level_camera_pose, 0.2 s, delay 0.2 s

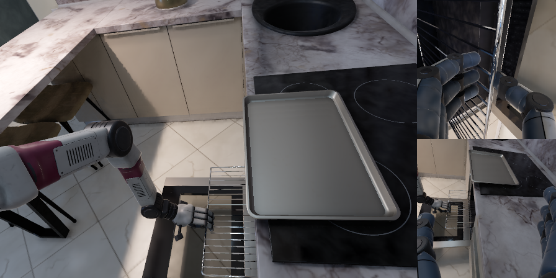R -40 216 -172, 27 32 91, 95 -26 -19, 126, tips 0 -75 145, 23 74 147, 0 74 147, -23 74 147. L -126 872 394, 76 65 -6, -65 76 5, 11, tips 0 12 144, 23 -16 146, 0 -16 146, -23 -16 146. Camera 1297, -10 71 70, 99 14 0
R490554207527532591595474481126t500500500i500500500m500500500r500500500 L468718349576565494435576505011t500500500i500500500m500500500r500500500

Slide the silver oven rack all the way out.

L466717349574567494433574505015t500502500i500497500m500497500r500497500
